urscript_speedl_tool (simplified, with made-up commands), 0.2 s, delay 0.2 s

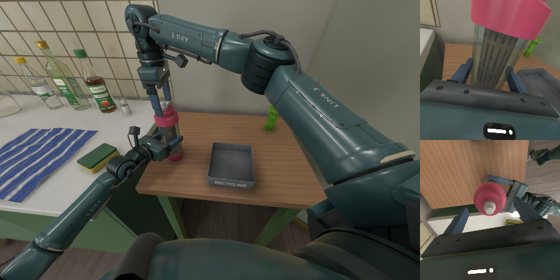R -154 218 431, 0 100 1, -2 1 -100, 99. L -151 356 437, 50 12 86, 86 -1 -50, 72. Base. Head -22 41. Camera 466, 0 66 76, 100 0 0

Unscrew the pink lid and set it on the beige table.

right: speedl(in_tool([-0.001, -0.004, 0.078, 0.00, 0.00, 0.00]), a=5)
right: rq_move(26)
left: speedl(in_tool([0.000, 0.000, 0.000, 0.00, 0.00, 0.00]), a=5)
left: rq_move(102)
set_base([0.000, 0.000, 0.00])
set_head([0.00, 0.00])
